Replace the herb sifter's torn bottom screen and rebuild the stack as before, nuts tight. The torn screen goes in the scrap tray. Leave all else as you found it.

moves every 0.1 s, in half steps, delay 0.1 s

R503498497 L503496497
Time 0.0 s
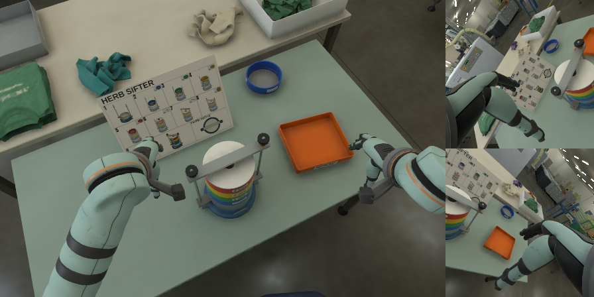C563 R566646313500600500494500600080t513490603i518589604m503590605e643605284 L464644313500600500506500400081t513510603i518411604m503411605e437639234

B501501505
B504503517
B508505533
R498498501 B511508547
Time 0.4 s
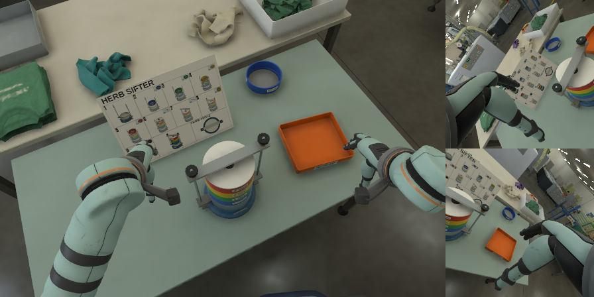C563 R563645314500600500491500600080t513490603i518589604m503590605e641605286 L460643310500600500509500400081t513510603i518411604m503411605e436639232

B513510558
B514511565
B515511566
B514510562
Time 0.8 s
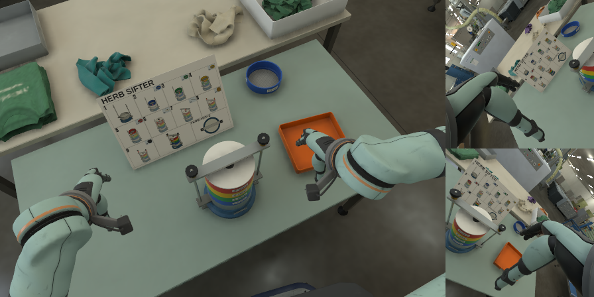C563 R538646317500600500473501596080t513490603i518589604m503590605e622605302 L438644295500600500527500404081t513510603i518411604m503411605e430639214

B512509555
B510507543
B507505528
B503502512
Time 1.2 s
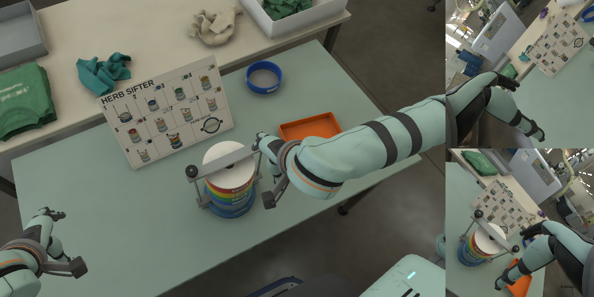C563 R518646315500600500458500591080t513490603i518589604m503590605e600604316 L423644278501600500542500409081t513510603i518411604m503411605e427638194

L506496499
hold
hold
hold
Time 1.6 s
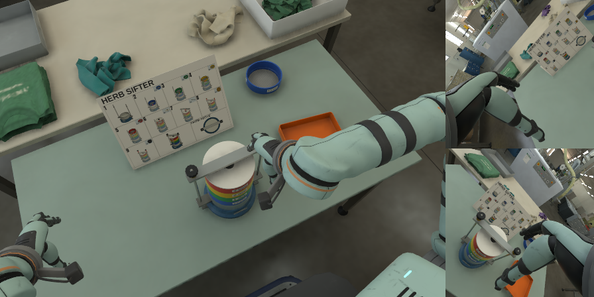C563 R518645315500600500457500591080t513490603i518589604m503590605e600604317 L423643277500600500542500409081t513510603i518411604m503411605e427638193

hold
hold
hold
hold
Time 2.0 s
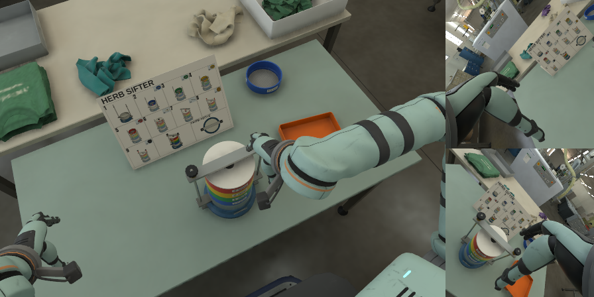C563 R517646315500600500458500591080t513490603i518589604m503590605e600605317 L422644277500600500542500409081t513510603i518411604m503411605e427639194

E499502
E489518
E474542
E462563
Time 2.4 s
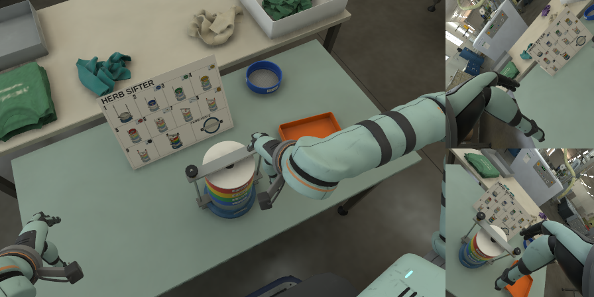C563 R518645315500600500458500591080t513490603i518589604m503590605e600605316 L423644277500600500542500409081t513510603i518411604m503411605e427639194

E461564
E473545
hold
hold
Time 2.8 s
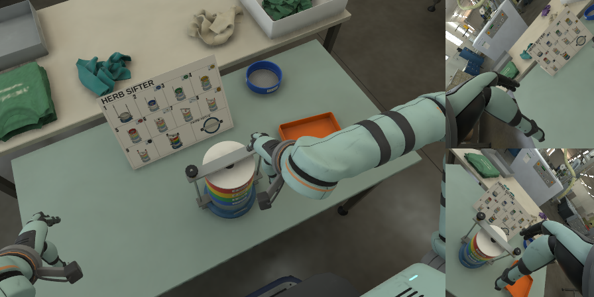C563 R518646315500600500458500591080t513490603i518589604m503590605e600605317 L423644277500600500542500409081t513510603i518411604m503411605e427639194

hold
hold
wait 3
R502500496497500501500
R500504491492502503500
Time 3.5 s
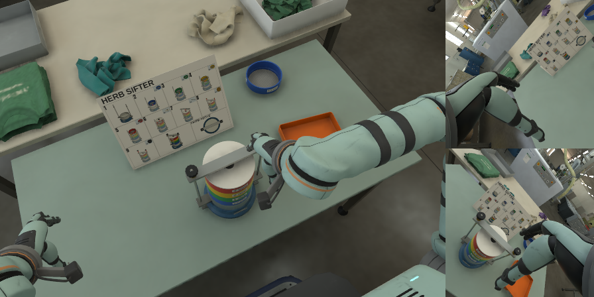C563 R518646315500600499458501591080t513490603i518589604m503590605e600605317 L423644277500600500542500409081t513510603i518411604m503411605e427639194

R499508484487502505500e500504504
R497514474479504508500e503504504
R495518464471506511500e503510508
R494522455461510513500e501514512
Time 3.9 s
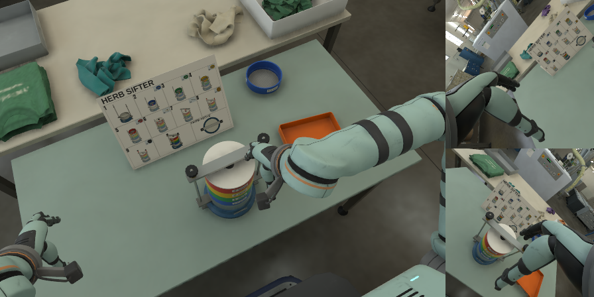C563 R516649310495599486460511591080t513490603i518589604m503590605e600605317 L423644277500600500542500409081t513510603i518411604m503411605e427639194

R492520446451514515500e503514512
R490518436442518515500e504518515
R490512427433524515500e503522517
R488502422425530514500e505524518
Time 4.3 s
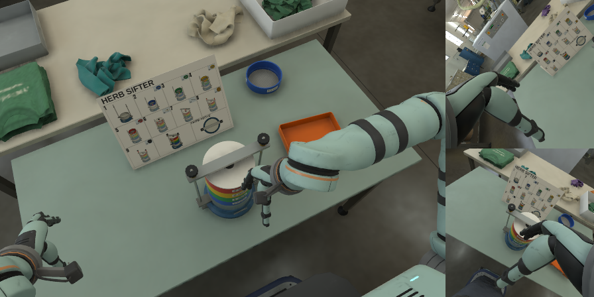C563 R513653296482585451468542585080t513490603i518589604m503590605e600608320 L423644277500600500542500409081t513510603i518411604m503411605e427639194

R487490419416538510500e504526520
R484474420405544504500e506528520
R479458426396550500500e506530520
R472440443388558494500e509536524
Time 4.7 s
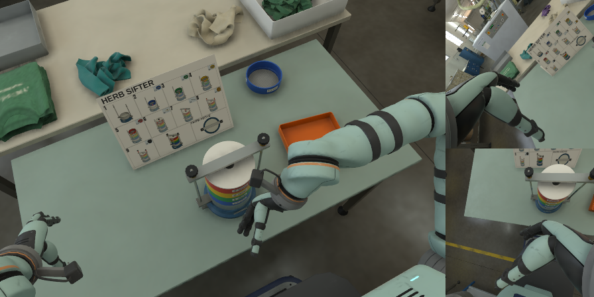C563 R508649278457539419486586549080t513490603i518589604m503590605e601613323 L423644277500600500542500409081t513510603i518411604m503411605e427638194

R462422467377566489500e507538523
R450408499366572484500e505538522
R440402538360574483500e501542522
R439408575358574483500
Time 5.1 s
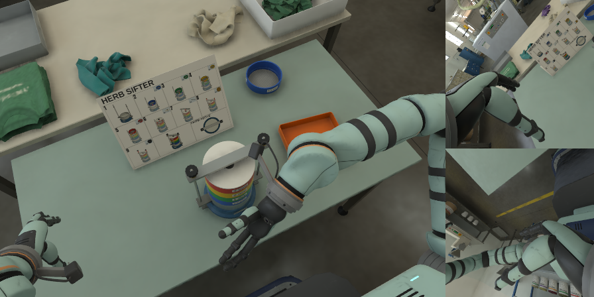C563 R496629274418476448499591459080t513490603i518589604m503590605e603619327 L423644277500600500542500409081t513510603i518411604m503411605e427639194

R445424609359572485500
R455446634360572488500
R471474648360570488500
R487504651363568491500e494544517
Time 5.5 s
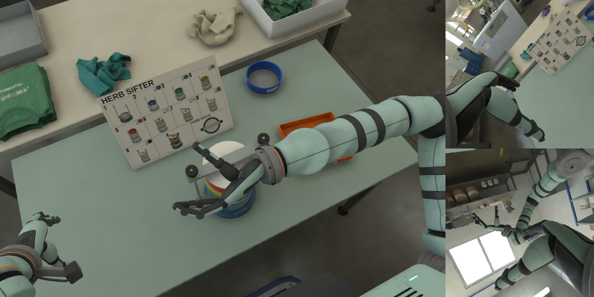C563 R484615303408476531465513407080t513490603i518589604m503590605e602628331 L423644277500600500542500409081t513510603i518411604m503411605e427639194

R503532649366566493500e495544515
R519554639372566496500e493544515
R534574622380568497500e492542512
R548588602388570499500e493540510
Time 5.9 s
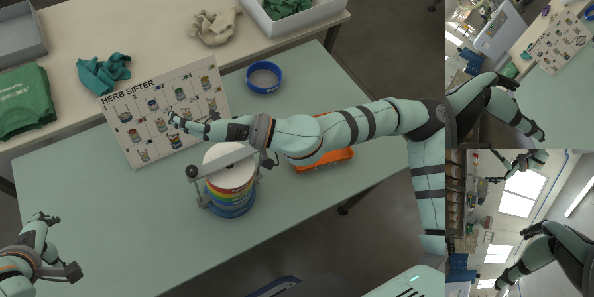C563 R486626336435536567428442462080t513490603i518589604m503590605e601636334 L423644277500600500542500409081t513510603i518411604m503411605e427638193

R557594582398568497500e492534507
R562594562410566494500e490534507
R566588544422564492500e493532506
R567580531434562491500e494528504
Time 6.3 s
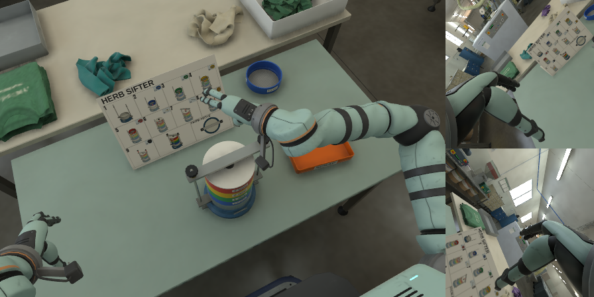C563 R498649352467583546428447545080t513490603i518589604m503590605e600645336 L423644278500600500542500409081t513510603i518411604m503411605e427639194

R566570520445556490500e492526503
R561560511455550488500e492526503
R556550508462544487500e495522502
R550540506471538487500e493520501
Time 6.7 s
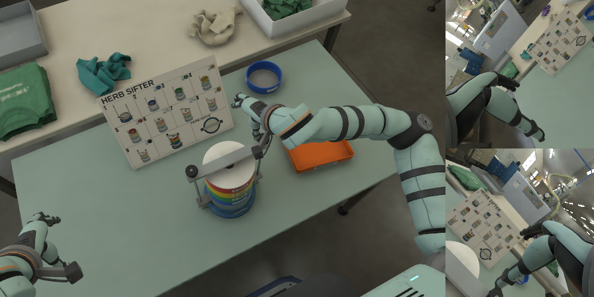C563 R513665355487598518452478585080t513490603i518589604m503590605e600651337 L423644277500600500542500409081t513510603i518411604m503411605e427639193

R545530503477532487500e493518501
R537524502483526490500e497516501
R530516501488520492500e496512500
R522510499492514494500e496510500
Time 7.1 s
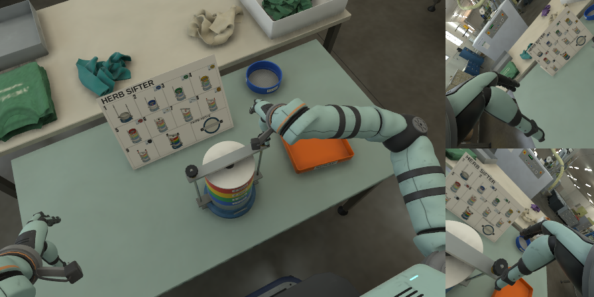C563 R522672355498600503473497596080t513490603i518589604m503590605e600656338 L423644277500600500542500409081t513510603i518411604m503411605e427638193

R516506499494508495500e496508500
R511502501497504496500e496506500
hold
hold
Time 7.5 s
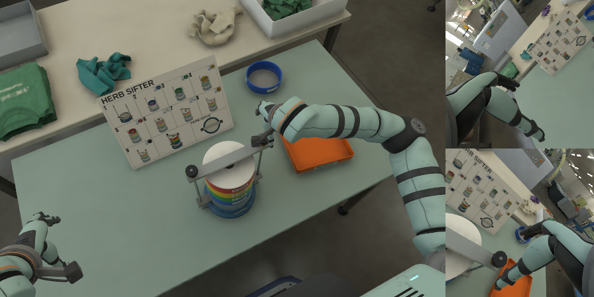C563 R524674356500600500477500597080t513490603i518589604m503590605e600657338 L423644277500600500542500409081t513510603i518411604m503411605e427638193

hold
hold
hold
R506494496
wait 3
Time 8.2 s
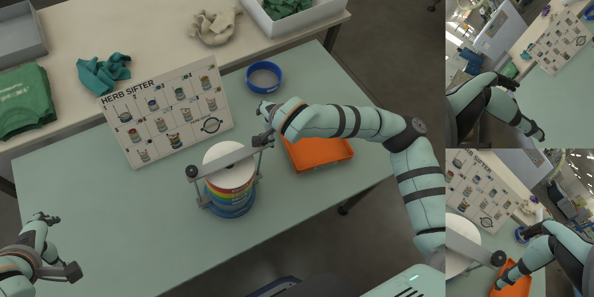C563 R524673355500600500477500597080t513490603i518589604m503590605e600656338 L423644277500600500542500409081t513510603i518411604m503411605e427639194

L503498499
L504502506498506499500
L505508518497518496500
L508518535495532496500
L513528552494544495500
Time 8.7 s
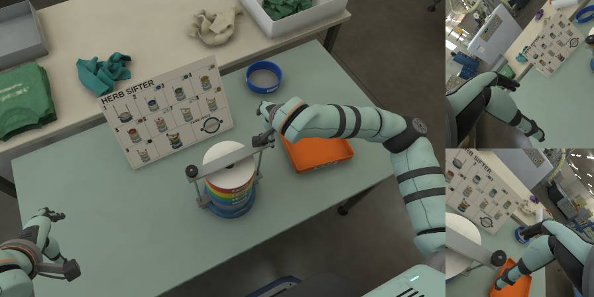C563 R525673355500600500477500597080t513490603i518589604m503590605e600656338 L423646282502600497529497404081t513510603i518411604m503411605e425643200

L523536568494558495500
L538544584494570493500
L555548594496578494500e504562634
L576550602501586498500
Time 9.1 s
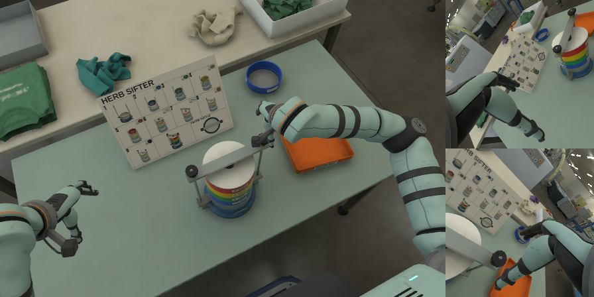C563 R524673355500600500477500597080t513490603i518589604m503590605e600656338 L429655297505600491486492401081t513510603i518411604m503411605e422651216

L596552602504590497500
L612548596505590498500
L621542587509586500500e567536626
L620536574512578499500
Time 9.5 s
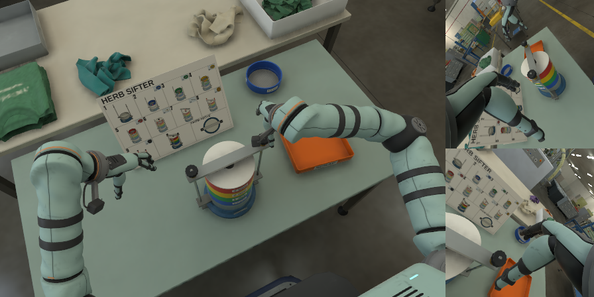C563 R524674355500600500477500597080t513490603i518589604m503590605e600656338 L453667322500600493421495439081t513510603i518411604m503411605e434663253

L611530556510568498500
L594522539510554498500
L569514523508538497500
L538506509505520498500
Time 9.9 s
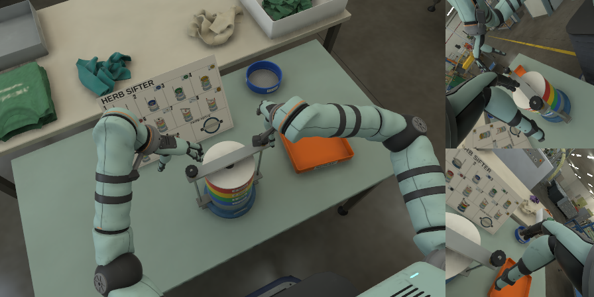C563 R525674356500600500477500597080t513490603i518589604m503590605e600656338 L473673332500600499403499475081t513510603i518411604m503411605e444666266

L513500501
L502498496500500500500
hold
hold
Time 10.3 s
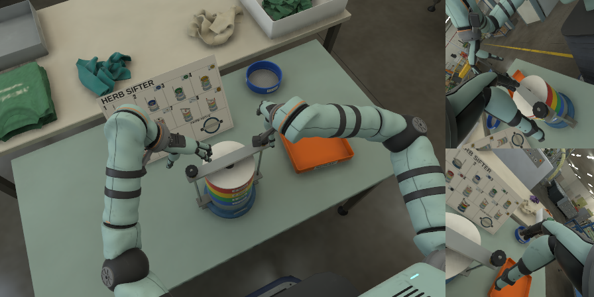C563 R525673355500600500477500597080t513490603i518589604m503590605e600656338 L476674332500600500402500481081t513510603i518411604m503411605e447666268

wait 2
L502496496
L502494496
hold
L502496496
hold
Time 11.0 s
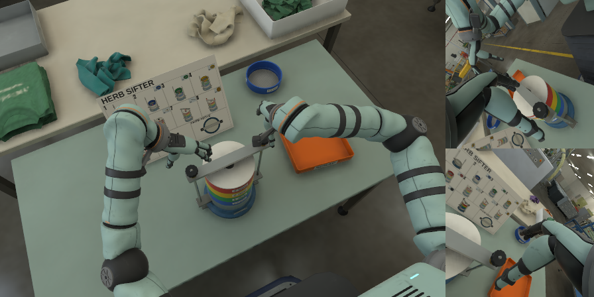C563 R525673355500600500477500597080t513490603i518589604m503590605e600656338 L476673332500600500402500480081t513510603i518411604m503411605e447666268

hold
R501512498500510500500t500505501i500495501m500494500 L501512498500510500500t500495501i500505501m500506500
R501528498500520500500t500511501i500489501m500489500 L501528498500522500500t500489501i500511501m500511500
R501538498500524500500t500511501i500488501m500488500 L501536498500528500500i500512501m500512500
R501540498500526500500t500513500i500488500m500488500 L501538498502530501500t500487500i500512500m500512500
